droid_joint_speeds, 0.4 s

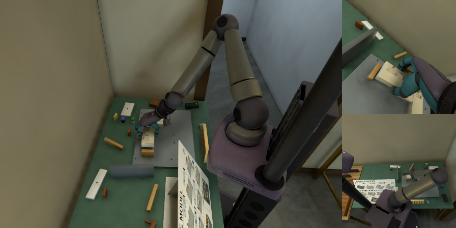R joints 49 59 50 126 34 -22 -88, 462 45 99, -1 0 -100, 89 46 -1, 53, tips 15 14 124, 24 81 125, 6 81 125, -10 43 56, -22 42 51. Torso joints 794. Base. Camera 74 635 889, 31 -66 -68, -89 -46 4

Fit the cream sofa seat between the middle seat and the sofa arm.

[-0.01, 0.02, -0.01, 0.00, -0.02, -0.01, 0.01, 0.61, 0.000, 0.000, 0.000, 0.000, 0.000, 0.000, 0.000, 0.000, 0.000, 0.000, 0.000, 0.000, 0.000, 0.000, 0.000, 0.000, 0.000, 0.000, 0.000]
